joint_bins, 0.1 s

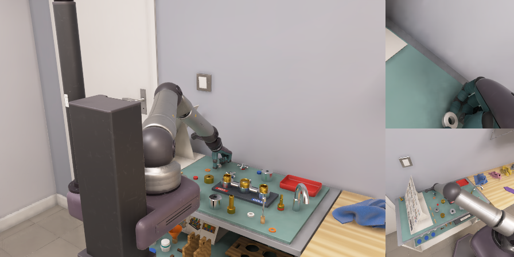R joints -33 79 -29 58 37 14 2, 738 202 7, 0 0 -100, 100 0 0, 10, tips 18 28 106, 18 64 107, 6 43 72, -10 40 64, -21 39 58. Torso joints 737. Base. Camera -604 -604 724, 77 55 -32, 58 -81 -1

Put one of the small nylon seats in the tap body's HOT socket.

128 128 128 128 128 128 128 0 128 128 128 129 127 128 128 128 126 128 128 127 128 128 128 128 128 128 128
